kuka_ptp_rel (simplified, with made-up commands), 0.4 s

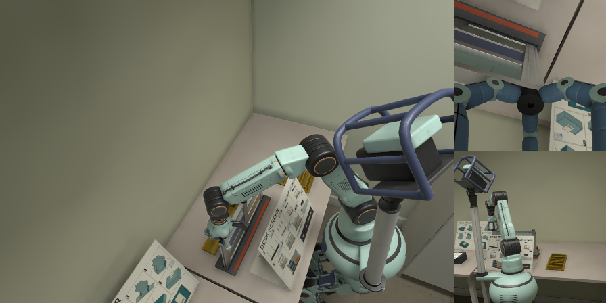R joints -29 19 86 -5 67 -38, 446 244 249, 0 0 -100, 36 93 0, 21, tips 0 -19 131, 16 9 131, -16 9 132. Torso joints 224. Base. Camera 213 721 1266, 24 -65 -72, -96 -27 -8

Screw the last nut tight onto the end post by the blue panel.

PTP_REL {A1 0.14, A2 0.00, A3 -0.01, A4 0.18, A5 0.10, A6 43.24}
GRIP(6.0)
